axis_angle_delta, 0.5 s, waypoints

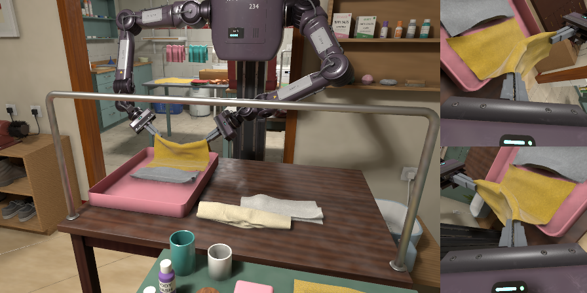R 240 -353 97, 14 78 -60, 61 -55 -57, 2. L 240 -133 97, 14 -79 -60, -61 -55 58, 2. Base. Camera 1380 200 510, -91 -22 -35, -24 97 0

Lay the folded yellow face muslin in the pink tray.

right position: 5.9 0.8 -2.1; rotation: -0.06 0.67 -0.74 32.3; gripper: 0.0
left position: 5.3 0.3 -2.0; rotation: 0.19 0.66 0.73 33.6; gripper: 0.0
base: 0.0 0.0 0.0
